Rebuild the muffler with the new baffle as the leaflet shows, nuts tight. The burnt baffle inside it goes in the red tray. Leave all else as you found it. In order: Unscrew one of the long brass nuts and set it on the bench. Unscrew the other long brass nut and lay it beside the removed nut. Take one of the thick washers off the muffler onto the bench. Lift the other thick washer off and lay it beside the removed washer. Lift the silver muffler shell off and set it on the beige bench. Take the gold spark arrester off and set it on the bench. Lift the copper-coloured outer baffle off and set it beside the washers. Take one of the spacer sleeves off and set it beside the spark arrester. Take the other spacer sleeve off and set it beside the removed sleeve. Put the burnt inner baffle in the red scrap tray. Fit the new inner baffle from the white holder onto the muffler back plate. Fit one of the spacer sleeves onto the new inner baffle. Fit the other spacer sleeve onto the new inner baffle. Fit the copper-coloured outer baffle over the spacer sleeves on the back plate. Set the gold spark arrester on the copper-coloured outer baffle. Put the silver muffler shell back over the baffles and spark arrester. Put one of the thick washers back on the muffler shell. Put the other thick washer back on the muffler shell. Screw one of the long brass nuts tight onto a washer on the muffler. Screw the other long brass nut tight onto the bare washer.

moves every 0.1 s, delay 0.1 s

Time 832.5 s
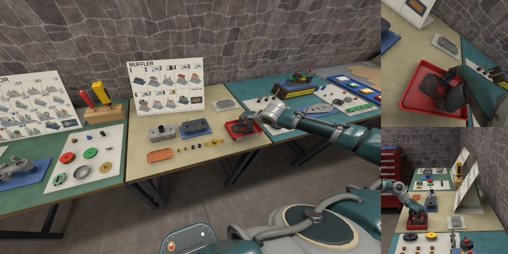C550 R573633364500600500495500600054t516511625i524580625m506580625r490543556l478542550e617561273 E484549

R499467500500499499500t500498500i500502500m500502500
R496465509500498499500t500498500i500503500m500503500r500498504l500499503
R493469521500497500500t500499500r500499503
R490483534500496500500r500498507l501498506e488519527
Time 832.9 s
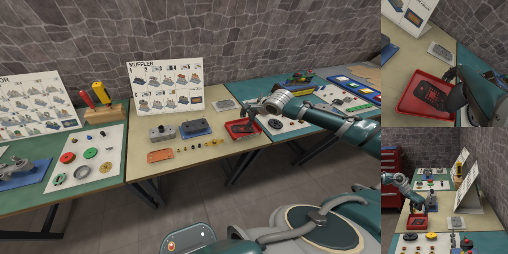C549 R572618369500600500492500600058t516510625i524583625m506583625r490542558l478541553e616561274 E484549

R487497542500495500500r500500504l501499503e481525536
R485504546500495500500r500500504e476526539
R486505546500495500500r500500502l500500502e473522538
R486504546501496499500r500500502
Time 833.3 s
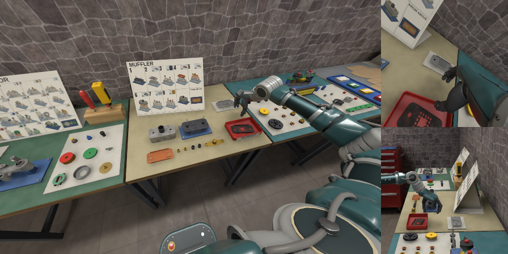C550 R566619388499600499485501599058t515510625i524583625m506583625r490541563l478540556e606571290 E484549

R487505546501496499500t500501500r500500502
R487506546501495499500r500500502l500500502
R487506544502495499500r500499501
R489510536502497500500r500499501
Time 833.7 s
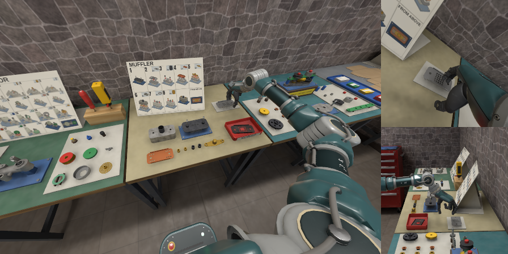C550 R561621408500600499478501597058t515510625i524583625m506583625r490541565l478540559e590577306 E484549

R492513526501498500500
R496514515501498499500l501499501
R499512506
R501507500
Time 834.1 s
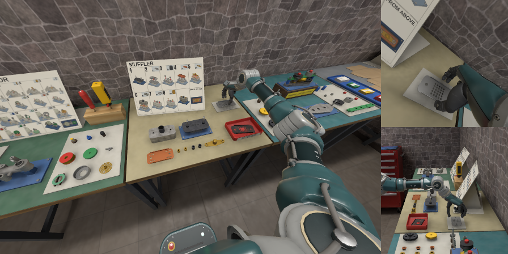C550 R559627416500600499475501597058t515510625i524583625m506583625r490540566l479539560e581578312 E484549

R500501498501500500500
hold
hold
hold
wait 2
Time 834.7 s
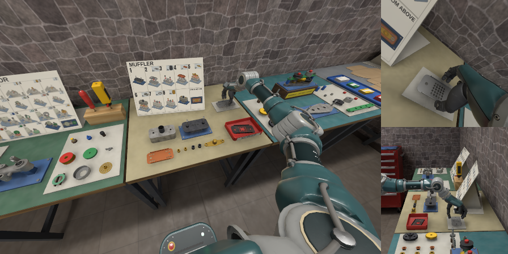C550 R559628416500600500475500597058t515510625i524583625m506583625r490540566l479539560e580579312 E484549

hold
R498499498
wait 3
R499504499t500498500i500502500m500502500
R499510499
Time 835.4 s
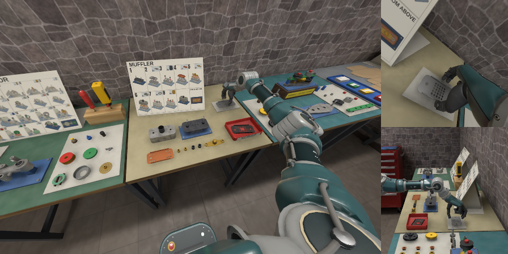C550 R559628416500600500475500597058t515510625i524583625m506583625r490540566l479539560e580579312 E484549

R499511498
R500508498
R500504498
hold
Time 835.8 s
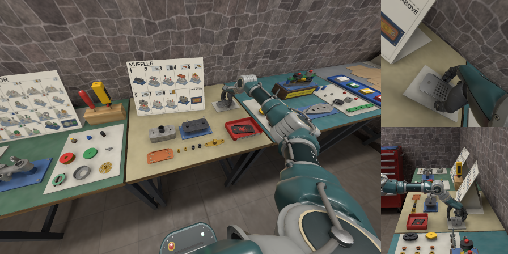C550 R559632416500600500475500597061t515509625i524585625m506585625r490540566l479539560e580581312 E484549

hold
hold
Rt500505500i500495500m500495500
hold
Ri500495500m500495500
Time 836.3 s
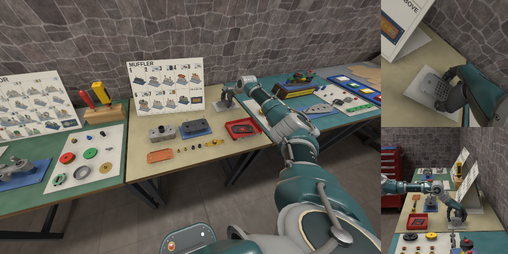C550 R559633416500600500475500597055t515512625i524581625m506582625r490540566l479539560e579581312 E484549

Rt500504500i500495500m500499500
Rt500507500i500497500m500497500r500500499l500500499
Rt500515498i499494499m500493498r500500497l500500497
Rt501523497i499490499m500490498l501500497
Rr500500497
R499495498t501522496i499488499m500488498r500500497l501501497
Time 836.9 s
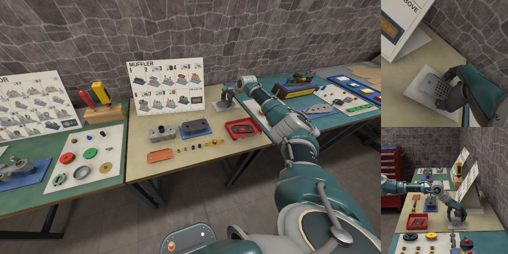C550 R559633416500600500475500597051t515514625i524580625m506580625r490540564l479539558e579581312 E484549

R498489498
R495483494r500500497
R489478488t502522496i499488498r500500497l500500498
R481477479e516492492
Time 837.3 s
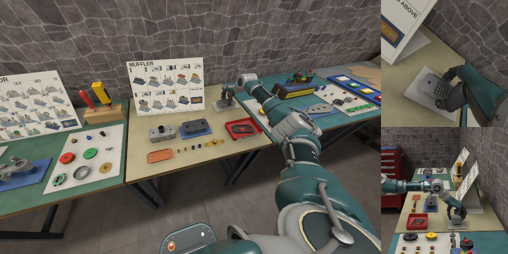C550 R558629415500600500475500597051t515514625i524579626m507580625r490540561l479540555e581580311 E484549

R473480471r500501497l500500498
R467483466
R465485464
R466485464t501523496r499501499l500501499
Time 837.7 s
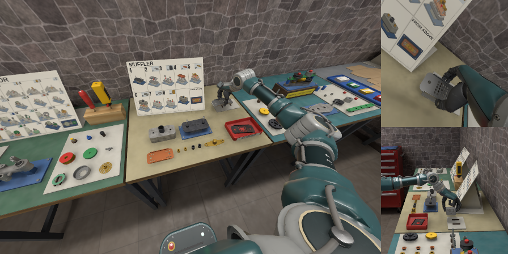C550 R546620403501600501475499597050t516514625i524579625m507579625r490541557l479540552e590577306 E484549

R466485463
R466485464
R465485464r500501499l500501499
R465484464
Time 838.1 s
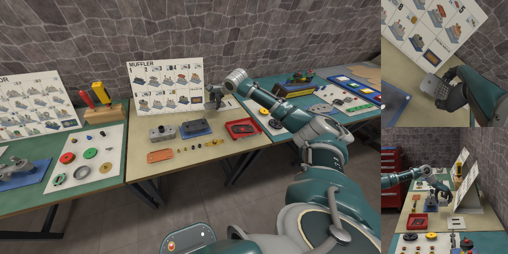C550 R533615390501600501475499597050t515514625i524579625m507579625r490542557l478541552e593577304 E484549

R465484464e497496504
R466484465
R467485465
R469490468
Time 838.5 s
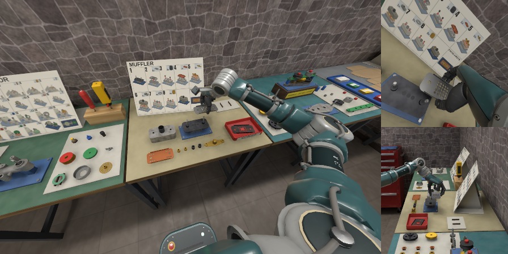C550 R518608375501600501475500597050t515514625i524579625m507579625r490542556l478541551e592576305 E484549

R474499473499499500500
R482506481
R491511490
R497510496
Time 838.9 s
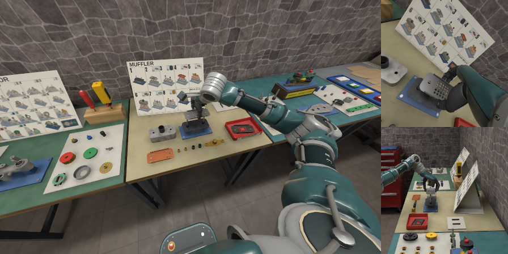C550 R507608364501600500474500597050t515514625i524579625m507579625r490542556l478541551e588578308 E484549

hold
hold
hold
hold
hold
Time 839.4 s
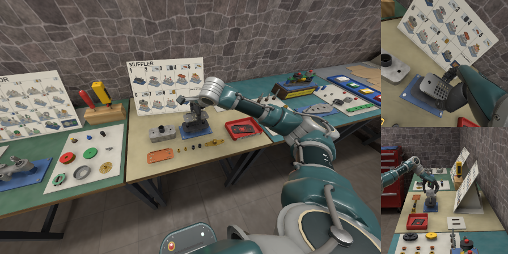C550 R507610364501600500474501597050t515514625i524579625m507579625r490542556l478541551e588578308 E484549

R499503499501501499500
R498508499501501498500
R498510499
R499511499
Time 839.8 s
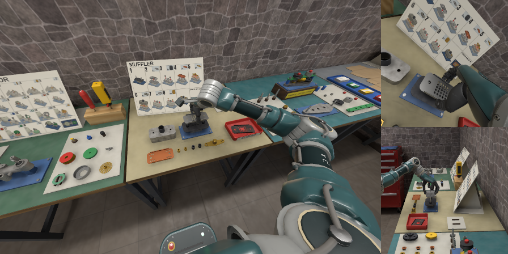C550 R507612364502600500475500597050t515514625i524579625m507579625r490542556l478541551e587579308 E484549

R499515499
R499519499
R499518498
R499513498
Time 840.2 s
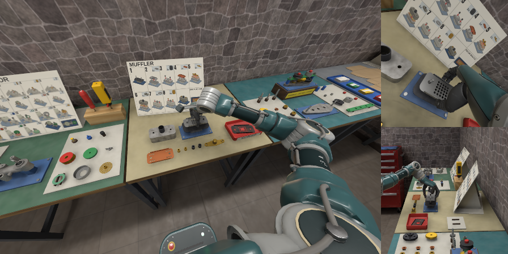C550 R507620364502600500475500597050t515514625i524579625m507579625r490542556l478541551e587583307 E484549

R500506499
hold
hold
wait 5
Rt501512499i500494500m499494499
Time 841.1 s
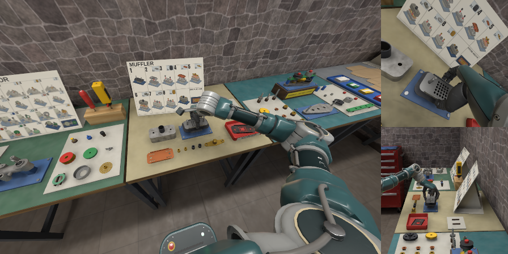C550 R507622364502600500475500597051t515513625i524579625m507579625r490542556l478541551e587583306 E484549

R499498499t501500500i500499500m500499500
R499494499t500499500i500501500m500501500e502495501
R499491499t500499500i500502500m500502500
R500488499t500499500i500502500m500503500
R500487499t500498500i500503500m500503500
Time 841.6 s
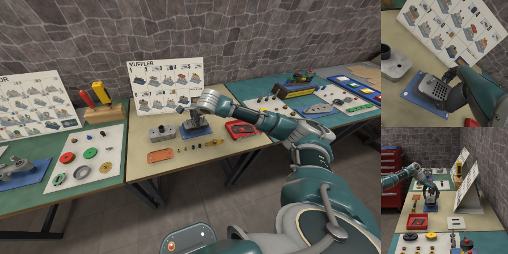C550 R507619364502600500475500597055t516511625i524581626m506581626r490542556l478541551e587581307 E484549

R499491499t499494500i500506500m500506500r500500503l500499504
R499497498t499495500r500499504l500499503
Rr500498507l501498506
Rr500500504l500500503
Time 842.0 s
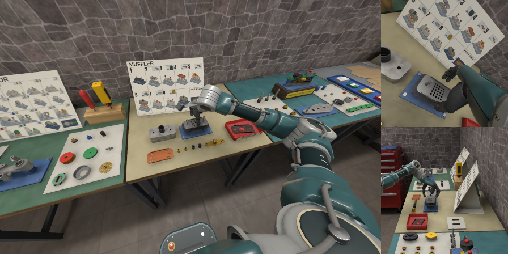C550 R507617364502600500475500597066t515506625i524587626m506587626r490541560l478540555e587580307 E484549

R499498499t500502500i500498500m500497500r500499506l501499505
R499491499t500507500i500492500m500491500
R499482499t500510500i500489500m500488500
R499472497t500510500i500489500m500488500
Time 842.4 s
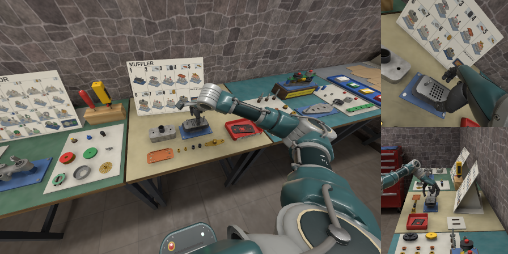C550 R507614364502600500475500597057t515510625i524582626m506582626r490540566l479539559e587580308 E484549

R499468492t500510500i500488500m500488500
R497481476t500510500i500494500m500494500
R495501459500500501500t500509500i500494500m500495500
R495514451t500503499i500496499m500496499e510503490
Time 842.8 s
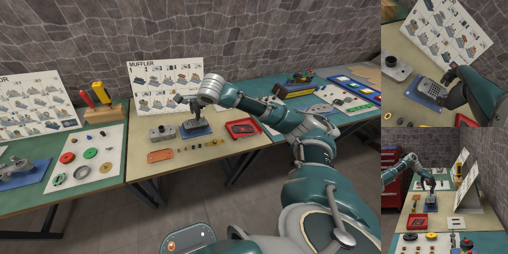C550 R506606355501600501475500597031t515523625i524570626m506569626r490540566l479539559e588577307 E484549

R495520452t500501500i500497500m500498500
R495526457499500501500t500501500i500499500
R495532463t500502500m500501500
R497533477
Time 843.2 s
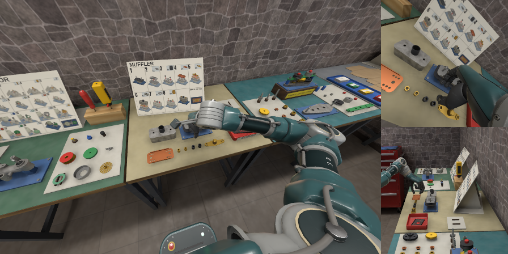C550 R504615338500600501475499597027t515525625i524567625m506567626r490540566l479539559e591580305 E484549

R498533490
R499526498
R499517499
R500508499
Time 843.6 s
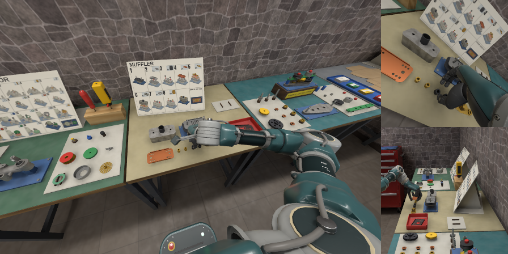C550 R504628335500600500475500597026t515526624i524567625m506567625r490540566l479539559e592586301 E484549

hold
hold
R499499499
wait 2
R500505498t500502500i500498500m500499500
R500511498t500507499i499496499m500497499r500500498l500500499
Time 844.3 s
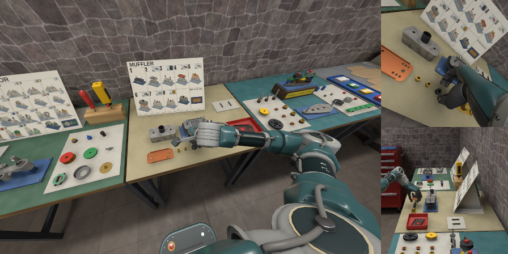C550 R504629335500600500475500597026t515526624i524567625m506567625r490540566l479539559e592587301 E484549

R500512498t500502500i500499500m500499500r500501500l501500500
R500508499m500499500r500500501l500500501
R499504499r500500501l500500501
hold
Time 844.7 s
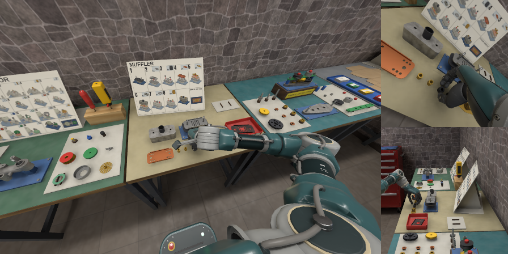C550 R504634334500600500475500597021t515529624i524565625m506566625r490540566l479539560e592589300 E484549

hold
hold
Rt500505500i500495500m500495500
hold
Rt500505500i500494500m500495500
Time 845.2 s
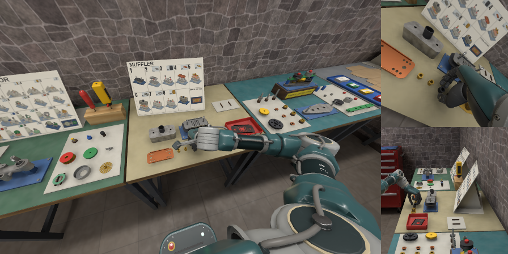C550 R504634334500600500475500597015t515532624i524562626m506562625r490540566l479539560e592589300 E484549

Rt500505500i500494500m500495500
Rt500504500i500494500m500495500
R500500499t500501500i500498500m500499500
Rt500505498i499498499m500499499r500500499l500500499
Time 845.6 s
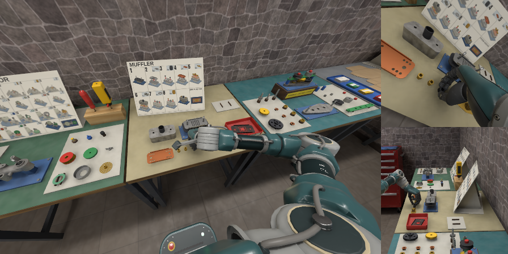C550 R504634334500600500475500597010t515534625i524558626m507559626r490540566l479539560e592589300 E484549

Rt501510497i499496498m500497498r500500497l501500497
R499496499
R499490500i499495498m499495498r500500497
R498482504r500500497l501500497
